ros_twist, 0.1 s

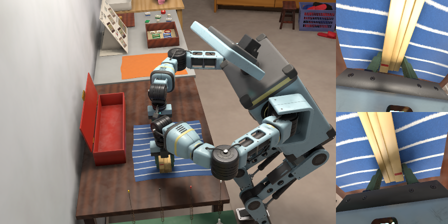R 538 -76 20, 0 0 -100, 100 -9 0, 54. L 558 177 19, 0 0 -100, -100 8 0, 52. Base. Camera 674 1360 1154, -10 -80 -59, -99 16 -5

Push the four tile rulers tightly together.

right_twist: {linear: {x: 0.000, y: 0.000, z: 0.000}, angular: {x: 0.00, y: 0.00, z: 0.00}}
right_gripper: {position: 0.043}
left_twist: {linear: {x: 0.000, y: 0.000, z: 0.000}, angular: {x: 0.00, y: 0.00, z: 0.00}}
left_gripper: {position: 0.043}
cmd_vel: {linear: {x: 0.000, y: 0.000}, angular: {z: 0.00}}
